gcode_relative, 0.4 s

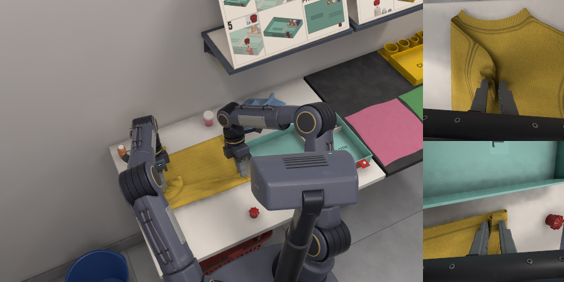R 434 -133 24, -42 0 -91, -91 0 42, 15. L 508 135 25, -42 0 -91, 91 -1 -42, 16. Base. Camera -294 292 1274, 57 -24 -79, -42 -91 -2

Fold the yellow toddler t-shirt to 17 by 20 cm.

T1 G91 G1 X3.2 Y0.9 Z-1.6 A-0.1 B-12.1 C0.1 S18.4
T2 G91 G1 X5.6 Y-0.3 Z-1.6 A-0.2 B-12.0 C0.1 S18.8
